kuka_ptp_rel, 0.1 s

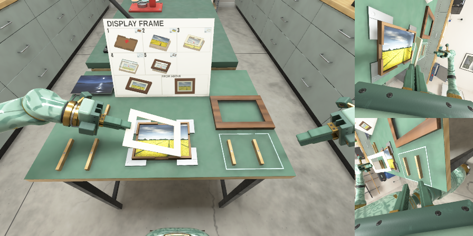R joints 85 88 -98 100 -62 81 -32, 372 -361 107, -1 78 -62, 1 -62 -78, 22. L joints 70 68 -84 113 -54 47 -7, 413 152 116, 3 -90 -44, -5 -44 90, 2. Torso joints 330. Base. Head 0 52. Camera 144 0 499, 61 0 -79, 0 -100 0

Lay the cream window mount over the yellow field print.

L: PTP_REL {A1 0.02, A2 -0.30, A3 -0.11, A4 0.25, A5 -0.34, A6 -0.54, A7 0.68}
L: GRIP(0.0)
